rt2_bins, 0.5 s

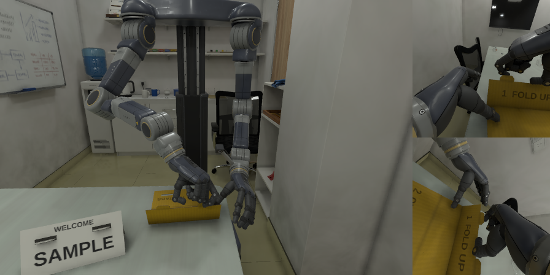R 531 -39 66, 30 -11 -95, 34 94 0, 27, tips 16 18 106, 16 77 107, 6 44 74, -10 41 66, -21 39 59. L 518 50 26, 49 -60 -63, -87 -36 -34, 96, tips 25 13 123, 21 -106 124, 4 -106 125, -13 -107 122, -28 -104 102. Base. Camera 1019 -70 421, -94 12 -31, 13 99 1

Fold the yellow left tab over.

0 77 128 127 128 128 128 183 128 128 128 128 128 128 128 128 128 128 128 128 128 128 128 128 128 128 128 128 128 0 130 129 129 128 128 128 128 128 128 128 128 128 128 128 128 128 128 128
